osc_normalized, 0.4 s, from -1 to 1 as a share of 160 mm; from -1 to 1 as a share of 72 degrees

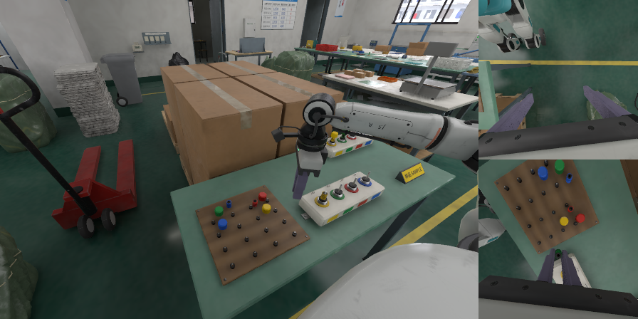R 364 -422 116, 0 0 -100, 70 -71 0, 17. L 417 342 281, 0 0 -100, 0 100 0, 128. Base. Camera 141 -50 528, 66 -46 -59, -58 -82 0

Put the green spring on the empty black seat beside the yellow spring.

[-0.150, -0.551, 0.063, 0.000, 0.000, 0.000, 0.83, 0.000, 0.000, 0.000, 0.000, 0.000, 0.000, -1.00, 0.000, 0.000, 0.000]
